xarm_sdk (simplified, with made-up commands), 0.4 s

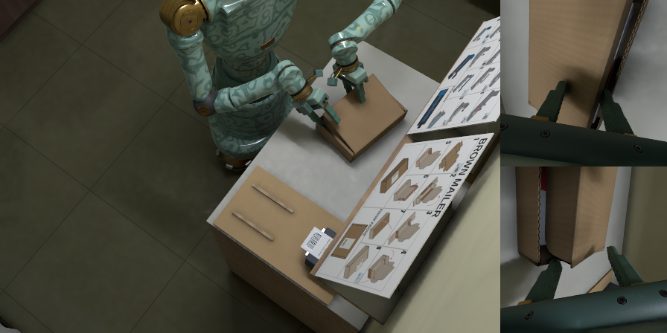R 498 -29 106, 74 22 -64, 55 36 75, 66. L 482 103 100, 44 1 -90, -90 -2 -44, 49. Base. Camera 1003 -632 1725, -31 18 -93, 61 79 -5
right.set_servo_cartesian([498.2, -28.7, 105.5, 130.3, 8.1, 113.4])
right.set_gripper_position(510)
left.set_servo_cartesian([482.1, 103.1, 99.8, -154.1, 0.0, -88.5])
left.set_gripper_position(378)
base.move(0.0, 0.0, 0.0)

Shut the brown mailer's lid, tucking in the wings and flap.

right.set_servo_cartesian([497.6, -27.9, 101.5, 130.9, 7.8, 113.6])
right.set_gripper_position(523)
left.set_servo_cartesian([479.3, 104.1, 95.8, -154.6, 0.0, -88.5])
left.set_gripper_position(317)
base.move(0.0, 0.1, 0.0)
